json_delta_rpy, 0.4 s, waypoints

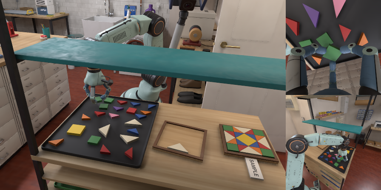R 33 -475 52, 0 0 -100, -33 -94 0, 41, tips 0 -28 132, 25 12 133, -26 12 132. Base. Camera 776 -973 547, -59 66 -47, 73 69 4

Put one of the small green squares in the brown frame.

{"arm": {"position": {"x": 140.4, "y": 21.7, "z": -0.6}, "rotation": {"roll": 0.5, "pitch": 0.1, "yaw": -13.4}, "grip": 0.18, "thumb": {"thumb_x": 0.0, "thumb_y": 1.7, "thumb_z": -0.5}, "index": {"index_x": -9.0, "index_y": -2.1, "index_z": -3.6}, "middle": {"middle_x": 8.9, "middle_y": -2.3, "middle_z": -3.6}}, "base": {"forward": 0.0, "left": 0.2, "turn_left": 0.0}}
